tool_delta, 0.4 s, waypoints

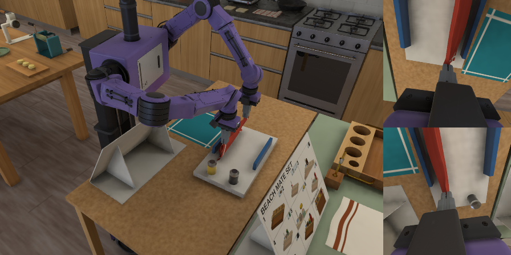R 143 787 929, 0 100 0, 85 0 -52, 2. L 257 787 1114, 0 100 0, -85 0 53, 1. Base. Camera 1724, 0 61 79, 100 0 0

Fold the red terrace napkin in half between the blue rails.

R504545530500500500498 L496455530499500499499 B500500500
